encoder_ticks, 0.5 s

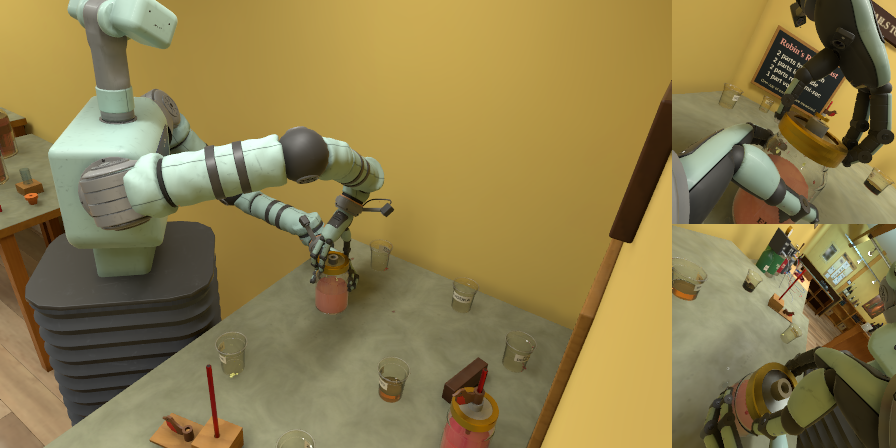R joints 105 26 -114 73 -86 115 -19, 434 -107 127, 0 0 -100, -84 -55 0, 66, tips 15 2 104, 18 80 105, 3 80 106. L joints 34 18 -46 82 109 -32 21, 434 -112 70, -37 -90 -23, -92 38 -1, 72, tips 12 6 104, 18 -79 105, 3 -80 105. Torso joints 339. Camera 240 -990 759, 19 84 -51, 98 -19 5
3246,2349,746,2883,1075,3353,1829,66,15,2,104,18,80,105,3,80,106,2433,2247,1523,2978,3283,1686,2292,72,12,6,104,18,-79,105,3,-80,105,339

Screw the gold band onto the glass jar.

3112,2531,906,2939,1289,3106,2507,51,14,35,99,16,56,105,3,70,105,2435,2249,1521,2978,3280,1688,2298,57,15,-28,106,17,-53,104,3,-66,104,339
